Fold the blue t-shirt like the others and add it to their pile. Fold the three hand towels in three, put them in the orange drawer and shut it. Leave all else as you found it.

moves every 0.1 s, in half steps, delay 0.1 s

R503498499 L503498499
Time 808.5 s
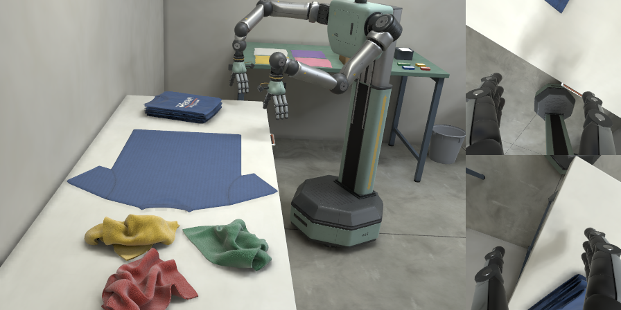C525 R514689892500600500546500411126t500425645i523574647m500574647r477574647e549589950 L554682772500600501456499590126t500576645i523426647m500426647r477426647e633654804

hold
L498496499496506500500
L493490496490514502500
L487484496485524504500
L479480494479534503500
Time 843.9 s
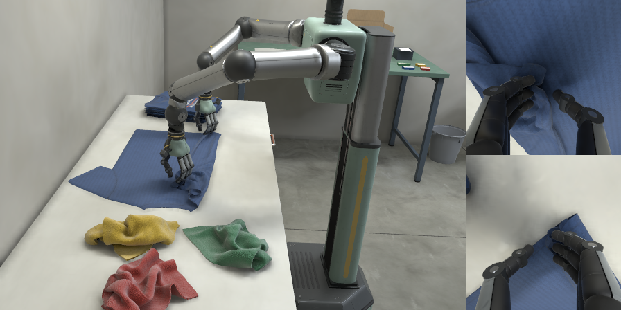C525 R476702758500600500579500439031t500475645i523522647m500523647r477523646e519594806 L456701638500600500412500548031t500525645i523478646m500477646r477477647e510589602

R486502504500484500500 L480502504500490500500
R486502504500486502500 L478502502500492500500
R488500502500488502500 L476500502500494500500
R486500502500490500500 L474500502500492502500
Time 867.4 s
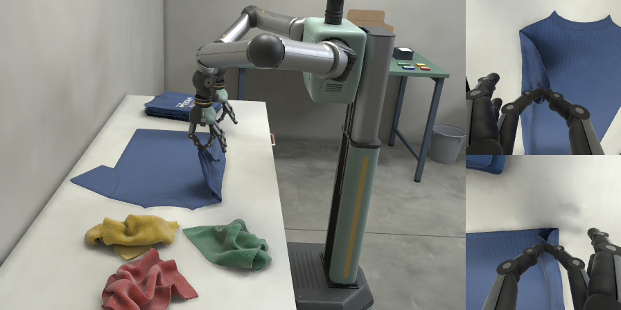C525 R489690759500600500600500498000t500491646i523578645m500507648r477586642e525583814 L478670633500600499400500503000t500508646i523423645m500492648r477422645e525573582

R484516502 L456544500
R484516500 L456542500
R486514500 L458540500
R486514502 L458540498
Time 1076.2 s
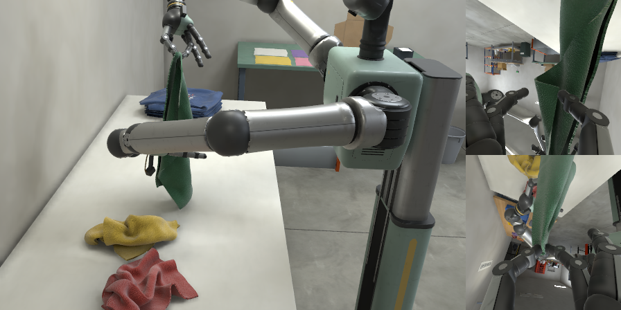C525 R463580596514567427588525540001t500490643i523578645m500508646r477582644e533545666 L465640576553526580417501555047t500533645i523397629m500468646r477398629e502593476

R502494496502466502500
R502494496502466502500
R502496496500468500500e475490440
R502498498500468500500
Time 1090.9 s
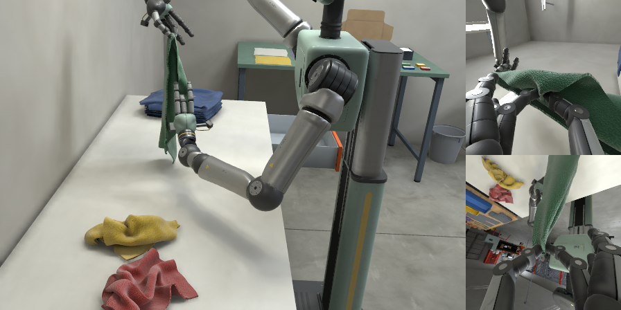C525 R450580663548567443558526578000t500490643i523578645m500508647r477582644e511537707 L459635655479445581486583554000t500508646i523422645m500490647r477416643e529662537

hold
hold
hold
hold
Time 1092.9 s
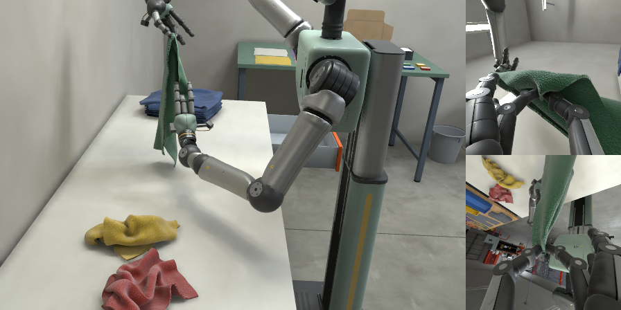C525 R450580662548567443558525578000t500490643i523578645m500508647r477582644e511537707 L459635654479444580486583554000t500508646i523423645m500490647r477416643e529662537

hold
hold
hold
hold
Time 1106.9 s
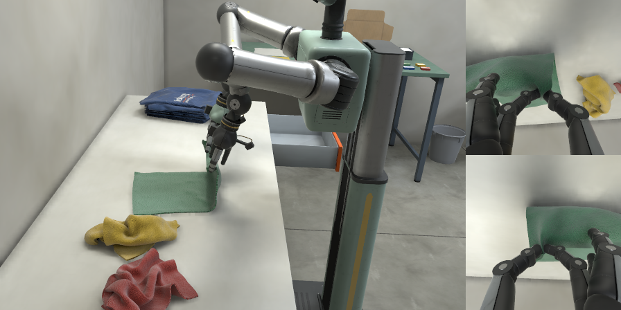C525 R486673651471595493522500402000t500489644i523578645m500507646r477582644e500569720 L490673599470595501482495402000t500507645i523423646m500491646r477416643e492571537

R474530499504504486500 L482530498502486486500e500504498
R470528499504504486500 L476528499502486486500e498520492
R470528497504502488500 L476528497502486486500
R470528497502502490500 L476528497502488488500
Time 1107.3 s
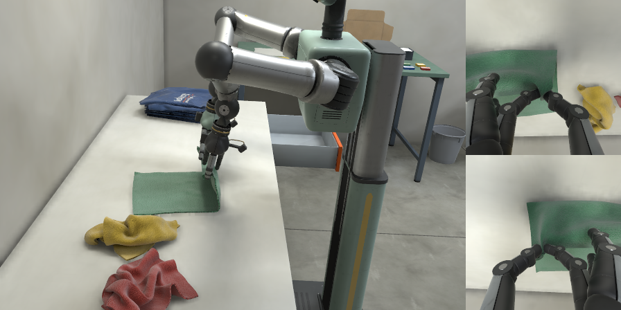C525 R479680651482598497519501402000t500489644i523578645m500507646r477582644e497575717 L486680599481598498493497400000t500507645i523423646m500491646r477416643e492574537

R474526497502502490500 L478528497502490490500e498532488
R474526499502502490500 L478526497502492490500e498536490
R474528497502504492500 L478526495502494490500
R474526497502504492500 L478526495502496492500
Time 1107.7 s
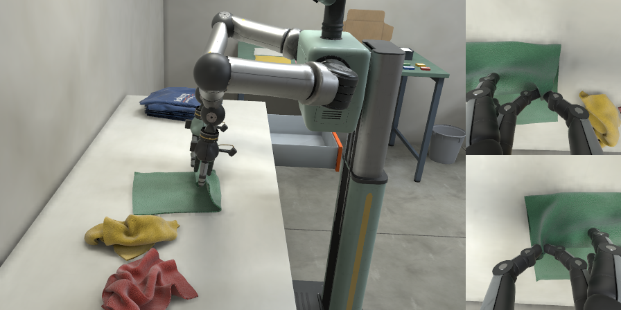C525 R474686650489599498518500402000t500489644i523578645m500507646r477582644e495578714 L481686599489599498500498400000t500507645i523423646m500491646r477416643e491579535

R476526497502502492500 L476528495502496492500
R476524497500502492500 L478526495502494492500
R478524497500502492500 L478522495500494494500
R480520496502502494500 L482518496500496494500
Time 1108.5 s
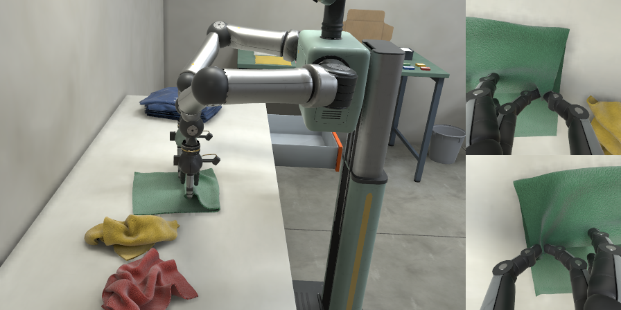C525 R464696649499600500515500401000t500489644i523578645m500507646r477582644e492585706 L472696597500600500507500400000t500507645i523423646m500491646r477416643e490586535

R500500502
hold
hold
hold
R498500498 L498500498
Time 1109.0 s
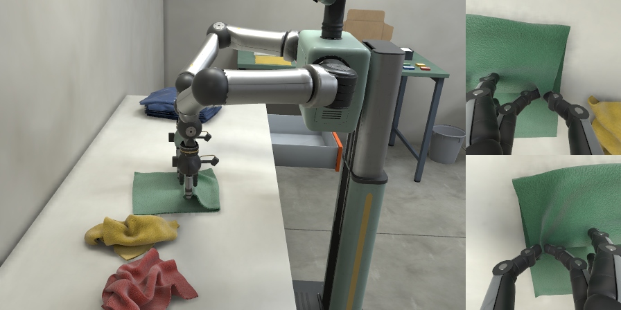C525 R463696649500600500515500401000t500489644i523578645m500507646r477582644e491586705 L471696597500600500507500400000t500507645i523423646m500491646r477416643e490587535

R496504494 L494502494500498500500
R494506492 L492506490
R492508490 L490510488500496500500
R490510492 L490510490
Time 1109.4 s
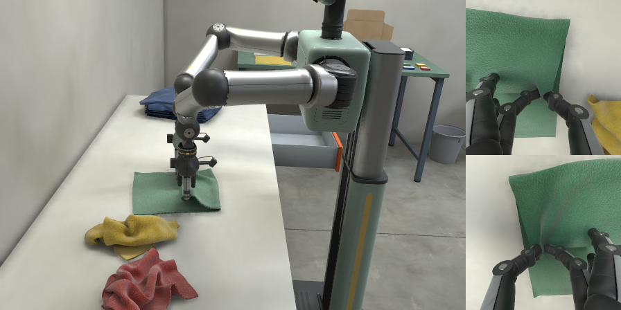C525 R462697647500600500515500401000t500489644i523578645m500507646r477582644e491587704 L470698595500600500508500400000t500507645i523423646m500491646r477416643e490587535

R490512494 L492512492500496500500
R490512496 L492514494498496500500
R492512496 L492514494498496500500
R494510496 L496512496500498500500
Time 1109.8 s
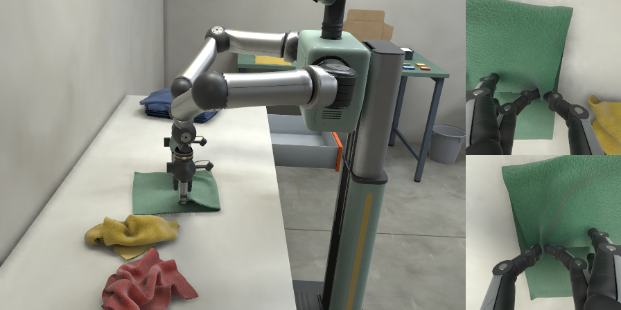C525 R459700646500600500515500401000t500489644i523578645m500507646r477582644e490589701 L467701594500600500511500401000t500507645i523423646m500491646r477416643e490589535

R498508498 L498510498
R500504500 L500504498
hold
hold
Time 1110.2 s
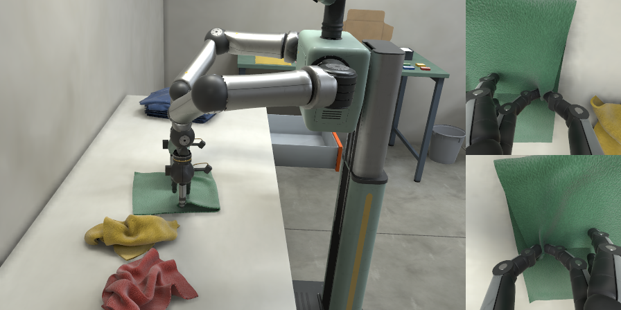C525 R458702645500600500515500401000t500489644i523578645m500507646r477582644e490590699 L466703593500600500511500401000t500507645i523423646m500491646r477416643e490591535

hold
R500498504t500523487 L502498498t500473483r500495497
R500498506t500514492i500506497m500476485r500505497 L502498496t500482489i500493496m500528483r500492495
R500498506t500496499i500514492m500500497r500514491 L502500494t500501496i500483490m500506495r500487491
R502498508t500483501i500519489m500518501r500515490 L504500494t500515499i500483490m500489500r500485488
R502498508t500480502i500515490m500521501r500512492e498494500 L504498494t500517500i500487491m500487501
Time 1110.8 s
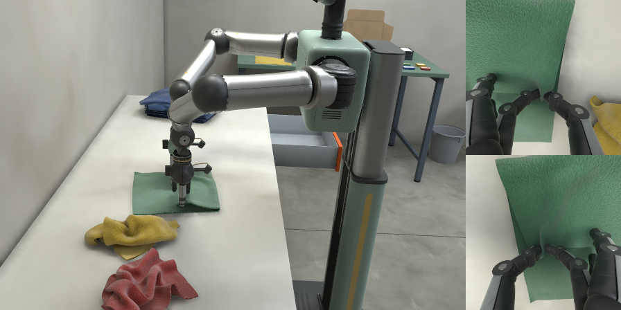C525 R458702646500600500515500401002t500489643i523583642m500508646r477587641e490590700 L466703593500600500511500401000t500508645i523417642m500490646r477410639e491591534

R502498508t500481501i500511492m500521501r500509493 L504498494t500517500i500489491m500486501
R500498506t500490500i500508494m500510500r500507494 L502498496t500509501i500491493m500492501r500493494e498492502
R500500506t500497500m500503500r500504496 L502498496t500503500m500498500r500493494e498492502
R502498506m500499500 L502498496i500497498
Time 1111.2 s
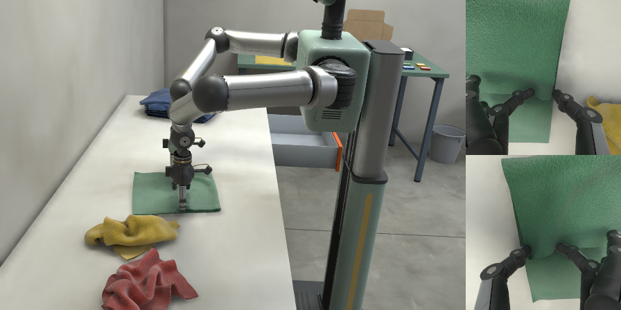C525 R458702647500600500515500401043t500470645i523601630m500530646r477601631e490589701 L467703591500600500511500401030t500525645i523399630m500477647r477401633e491590534

R502498506t500503499m500495499r500501499 L504500496t500499500r500498498
R502498504t500508498i500497503m500488497r500499501
R502498504t500511498i500493506m500484496r500496503
R500498506t500508499i500493506m500489498r500494505
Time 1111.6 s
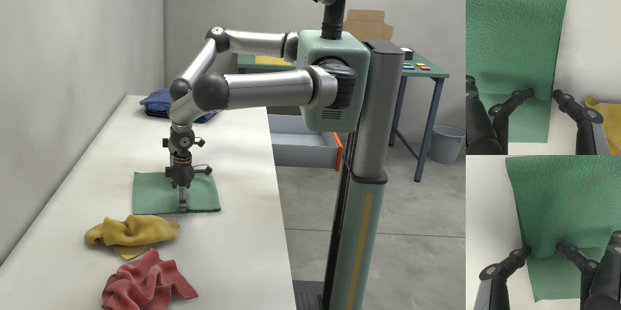C525 R458702648500600500515500401036t500472644i523602630m500525646r477599632e490589701 L467703591500600500511500401029t500524645i523398629m500477647r477398630e491590533

R500498506i500493506m500496500r500493506
Ri500494505r500493505
Rt500501501i500497502m500502502r500498502
Rt500500501i500500499m500502501
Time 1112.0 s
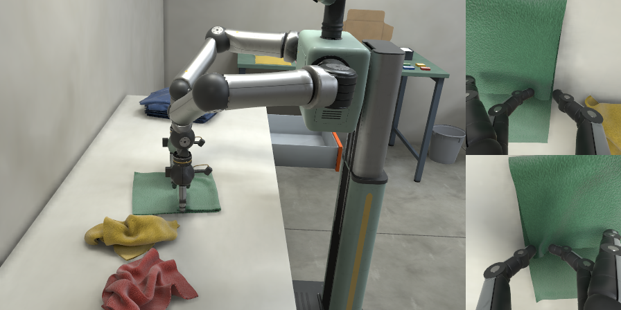C525 R458702649500600500515500401019t500479643i523594636m500516644r477592638e490589702 L467703591500600500511500401029t500524645i523398629m500478647r477398629e491590533

Ri500503497m500502501r500503498
Rt500500501i500506495r500505496
Ri500508494m500502501r500506495
Rr500506495 L502498502
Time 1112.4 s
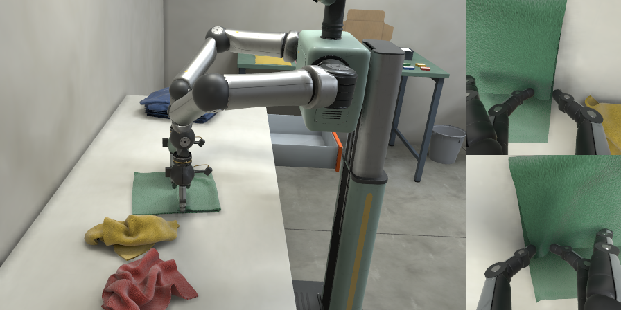C525 R458702649500600500515500401021t500479644i523591639m500518645r477593637e490589702 L467703591500600500511500401029t500524645i523398629m500478647r477398629e491590533

Ri500508494
R502500502r500506495 L502498502
Ri500503497
Ri500502498
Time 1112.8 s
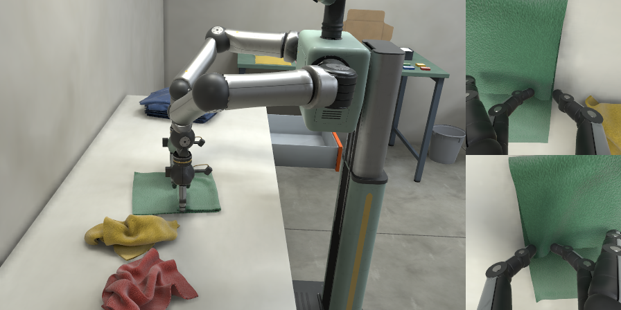C525 R458702649500600500515500401022t500480645i523599633m500519646r477596635e490589702 L467703591500600500511500401029t500524645i523398629m500478647r477398629e491590533

R502498500r500504496
R502494500t500499500m500501500 L502494500t500504500m500496500
R502486500t500496500i500501499m500504500r500504496 L502486500t500505500m500495500
R500478502t500493501i500502498m500507501r500505495 L500476500m500496500
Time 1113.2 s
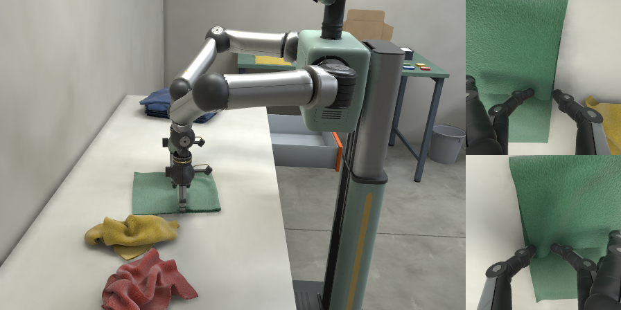C525 R457702649500600500515500401022t500480645i523600631m500519646r477597634e491589702 L467702591500600500511500401029t500524645i523398629m500477647r477398629e491589533

R500470502t500492500i500502498m500507500 L500468500
R498466502t500494500 L498464500
R496466504 L496466500
R488472502m500501500 L490472498500498500500
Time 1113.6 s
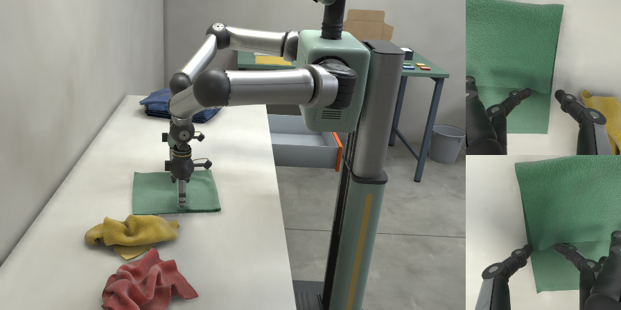C525 R457696650500600500515500401036t500473645i523602629m500526646r477597634e491586703 L466696591500600500511500401037t500529645i523398629m500473647r477398629e492586532

R480478500 L482476498
R472484497 L472482499500498500500
R462486493 L464488499500498500500
R456488491 L456490497
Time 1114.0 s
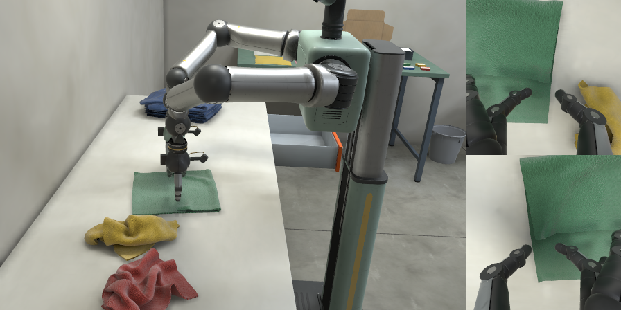C525 R452692650500600500515500401038t500471645i523602629m500527646r477598634e491583702 L462691591500600500512500401038t500529645i523398629m500473647r477398629e492584532

R452490489 L450490497500498500500
R452494489 L448490497500496500500
R454494491 L450494497e489496534
R456498493 L454498497e489502534
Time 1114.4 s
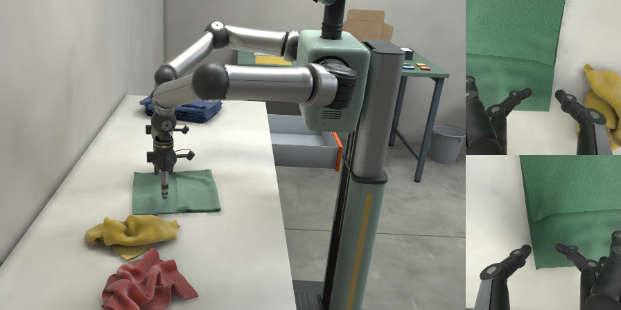C525 R441690647500600500515500401038t500471645i523602629m500527646r477598634e489585692 L450690590501600500515500401038t500529645i523398629m500473647r477398629e490583538

R458500493 L456500497e491504528
R462506493 L460504497e491512528
R464510495 L462510497e491514532
R464516495 L462516497
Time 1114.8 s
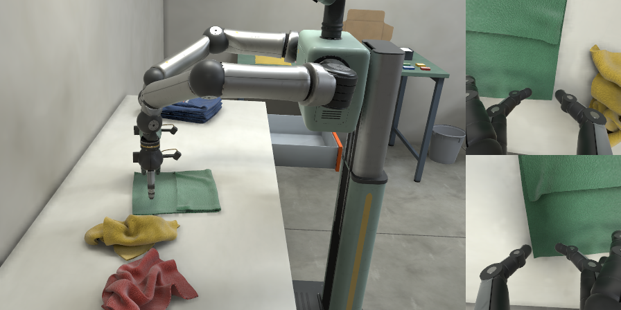C525 R432690646501600500515500401038t500471645i523602629m500527646r477598634e488587685 L441690589500600500515500401038t500529645i523398629m500473647r477398629e488584542

R464518495 L462518499
R468518495 L468518499
R476520497500500502500 L474520497
R482516496 L480516498
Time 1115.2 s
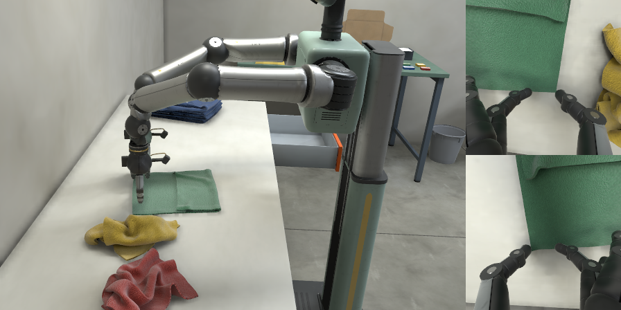C525 R423695645501600500515500401038t500471645i523602629m500527646r477598634e489597670 L432695589501600500515500401038t500529645i523398629m500473647r477398629e486589550

R488510498 L486510498
R494504498 L492506500
hold
hold
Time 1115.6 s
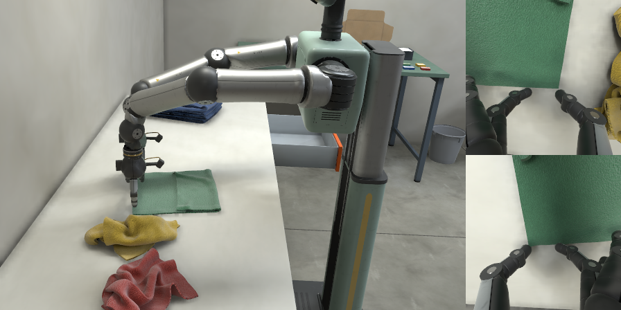C525 R420698644501600500515500401038t500471645i523602629m500527646r477598634e491602663 L429698589500600500515500401038t500529645i523398629m500473647r477398629e486591553

hold
hold
hold
R508498504
R510496506
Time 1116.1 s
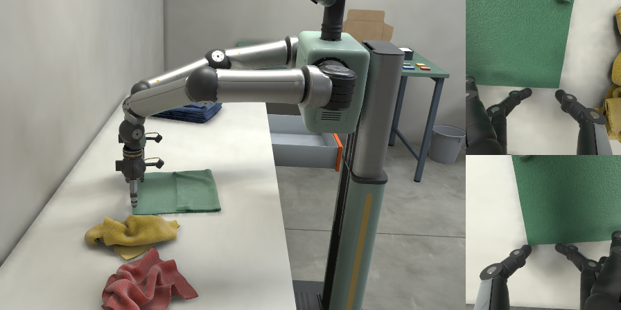C525 R419698644500600501515500401038t500471645i523602629m500527646r477598634e491602663 L428698589500600500515500401038t500529645i523398629m500473647r477398629e486591553

R510496506
hold
R508498504
hold
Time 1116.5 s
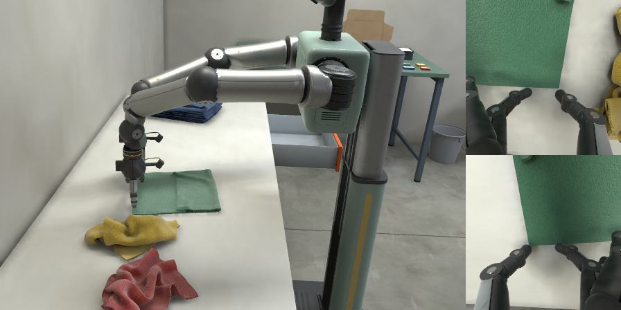C525 R420698644500600500515500401038t500471645i523602629m500527646r477598634e490601665 L428698589500600500515500401038t500529645i523398629m500473647r477398629e486591553

hold
R508498502500498500500 L504498502500496500500
R510500502500494500500 L504500502500494500500
R510502502500492500500 L506504502500492500500
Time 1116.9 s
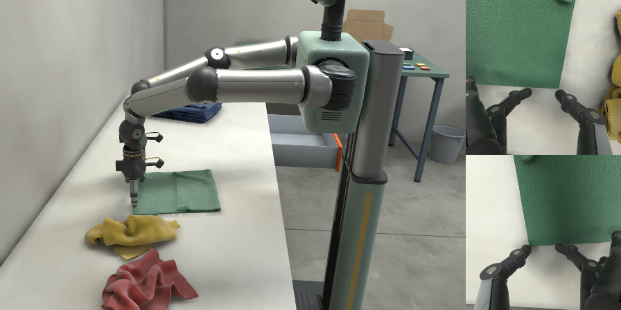C525 R420698644500600501516501401038t500471645i523602629m500527646r477598634e490601665 L429698589500600500517500401038t500529645i523398629m500473647r477398629e486591553

R508506504500490500500 L506508502500490500500
R510510502500490500500 L506512502498490500500
R510514500498490500500 L504514502498492502500
R510516500498492502500 L504516502500494502500
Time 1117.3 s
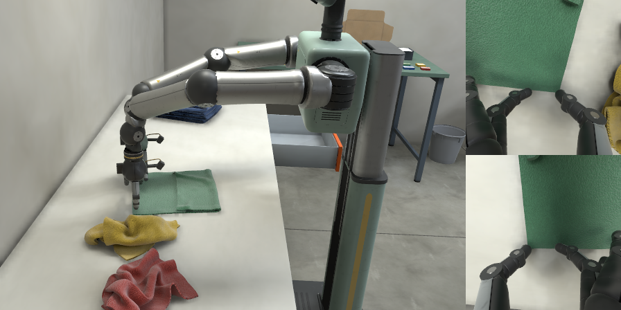C525 R421700644500600501523500403038t500471645i523602629m500527646r477598634e490601666 L429700589500600500523500403038t500529645i523398629m500473647r477398629e486593553

R508516502500494502500 L506518502500494500500
R508514500 L504518502
R508514498 L504514502
L504508500
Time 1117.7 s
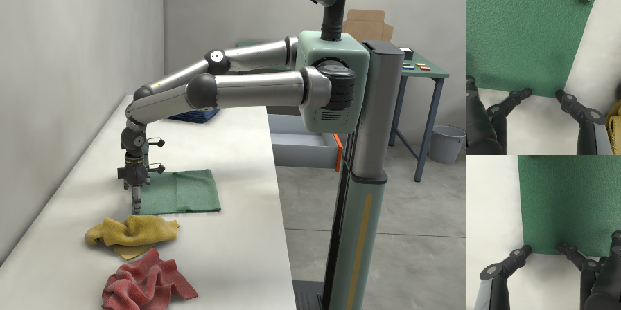C525 R421704644500600500527500404038t500471645i523602629m500527646r477598634e490603666 L429704589500600500526500404038t500529645i523398629m500473647r477398629e486596554

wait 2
Rm500500501
R506500502t500502500m500499500 Lt500498500m500502500
R506500500t500504500m500496500 L502500502t500495500m500504500
L502502504
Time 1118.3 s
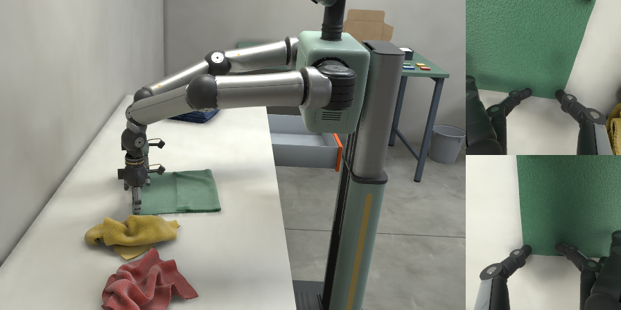C525 R421704644500600500527500404038t500471645i523602629m500527646r477598634e491604665 L430705589500600500526500404038t500529645i523398629m500473646r477398629e486596554

R506500498t500504500m500496500 L502502504t500495500m500504500
R506500498t500504500m500496500 L504500504t500495500m500504500
R506500498t500504500 L504502504t500495500m500504500
R506500498t500504500m500496500 L502502504t500495500m500504500
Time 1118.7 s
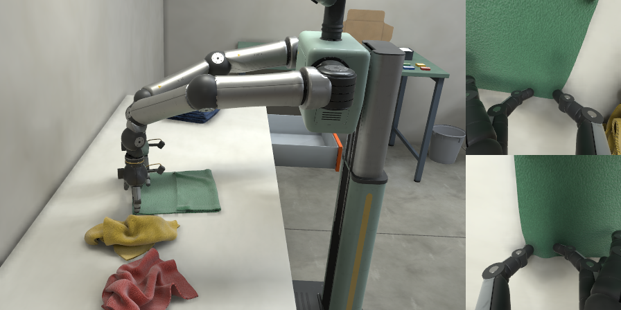C525 R421704643500600500527500404030t500475645i523602629m500523646r477598634e491604664 L429705590500600500526500404029t500524645i523398629m500477646r477398629e486597555

Rt500504501 L502502504t500495500m500504500
R506500500t500504501m500497501 Lt500495500m500504500
R506500500t500504500m500496500 L504502504t500495500
R508502498t500505500 L504502504t500495500m500504500
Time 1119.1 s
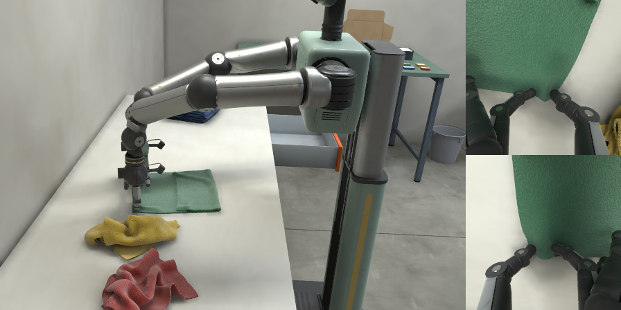C525 R422704642500600500527500404023t500479645i523602629m500520646r477598634e491604664 L429705591500600500526500404020t500519645i523398629m500481646r477398629e486597556

R508502498t500506500m500495500 L502502504t500495500m500504500
L502502504t500496500
R506502498t500505500m500496501 L502502504t500496500m500504500
Rt500505500m500495500 Lt500496500m500504500
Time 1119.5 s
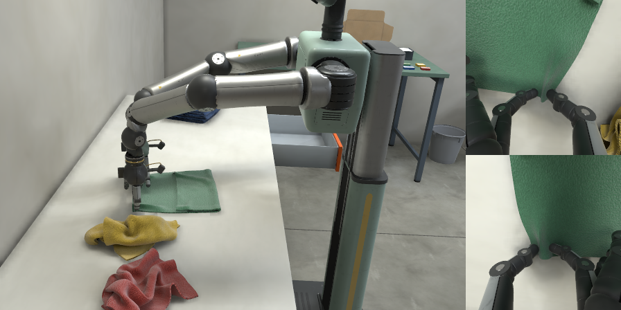C525 R422704641499600500527500404015t500484645i523602629m500516647r477598634e491605663 L429705592500600500526500404011t500513645i523398629m500484646r477398629e486597557

Rt500506500m500495500 L504502502t500496500
Rt500506500m500494500 Lt500496500m500504500
Rt500501499m500493499 Lt500495500m500505500
Rt500507497i500499501m500488495r500504496 Lt500495500
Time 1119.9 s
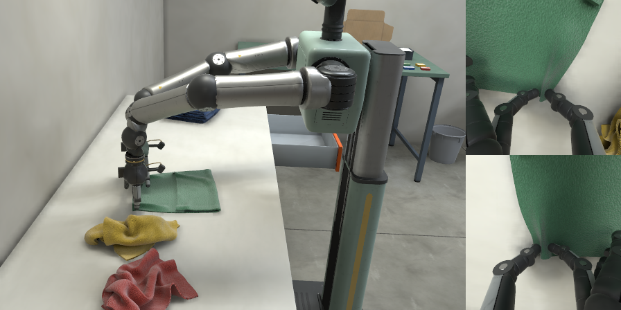C525 R422704641499600500527500404009t500488645i523602629m500515648r477598634e491605663 L429705592500600500526500404007t500511645i523398629m500486647r477398629e486597557

Rt500517491i500496504m500473486r500502499 Lt500495500m500506500
Rt500526486i500494505m500462476r500498501 Lt500493497i500501501m500511496r500501501
Rt500526485i500494505m500462475r500496503 Lt500483491i500505504m500527487r500505504
Ri500494505m500463476r500494505 Lt500473484i500506505m500539475r500506505
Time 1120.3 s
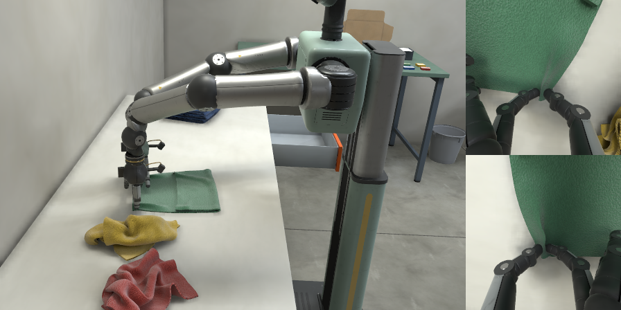C525 R422704641500600500527500404001t500491644i523598633m500510646r477597634e491605663 L429705592500600500526500404004t500509646i523398630m500487647r477398630e486597557

Ri500494505r500493505 Lt500473483i500506505m500539474r500506505
Ri500493505r500493504 Li500506505r500506505
Rr500495504 Li500506505r500506505
Rr500494503 Lt500474484i500507505r500507505
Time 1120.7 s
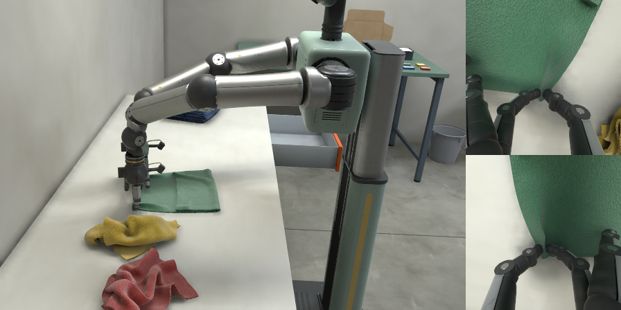C525 R422704641500600500527500404001t500491644i523593637m500510646r477590639e491605663 L429705592500600500526500404001t500508645i523404635m500489646r477404635e486597557

Ri500495503r500493504 Li500506504r500507504
R510498504i500494503r500496502 L506496502r500504502
R514492506r500496502 L508490502500500502500i500504502r500505503
R516486508500500502500i500496502r500497501 L512482502i500504502r500507504
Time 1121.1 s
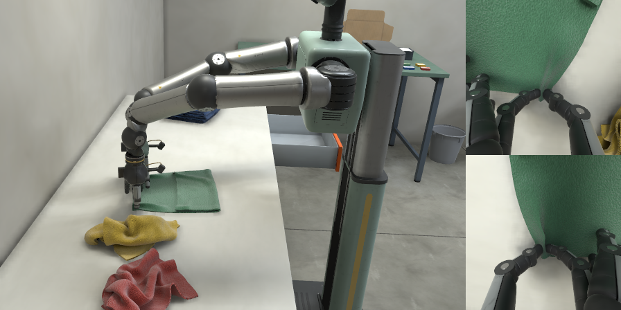C525 R422704641500600500527500404001t500491644i523585642m500510646r477583643e491603665 L430704592500600500526500404001t500508645i523412640m500489646r477412640e486596556

R518476506500500504500i500495502 L516474504500500504500i500504502
R522468505500500504500i500495502r500497501 L518470504500500506500i500505502r500504502
R524464505498500504500r500497501 L522466503498500506500i500505502r500502501
R526464505498500506500i500497501 L526462505498500504500i500505502r500502501
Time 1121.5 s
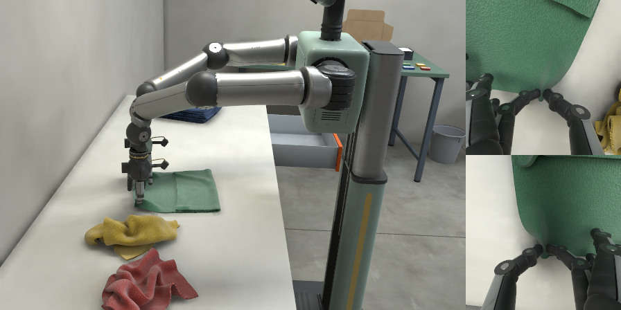C525 R425700641497600500527501404001t500491644i523580644m500510646r477580644e489597674 L432700593497600500526501404001t500507645i523416642m500489646r477418644e486593551

R530464505498500506500 L528462505498500506500i500504502e503470476
R534464505498500508500 L532462505500500508500e507470472
R536462507498500508500 L536462507500500508500
R540462507498500508500 L540464507498500508500
